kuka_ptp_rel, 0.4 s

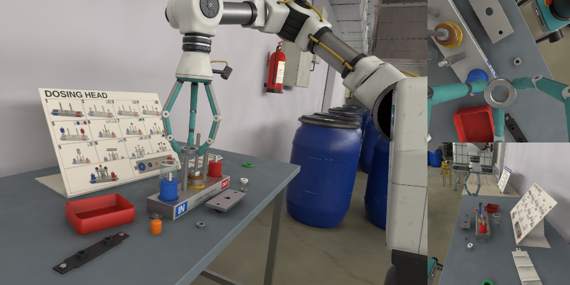R joints 135 14 -112 93 -54 79 126, 464 70 172, 0 -1 -100, -53 85 -1, 38, tips 0 -23 199, 23 14 200, -22 13 199. Torso joints 256. Base. Camera 113 584 308, 48 -85 -19, -86 -51 9

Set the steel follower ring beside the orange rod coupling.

PTP_REL {A1 -5.76, A2 -10.27, A3 -2.77, A4 -0.01, A5 -3.87, A6 -9.28, A7 8.51}
GRIP(23.3)
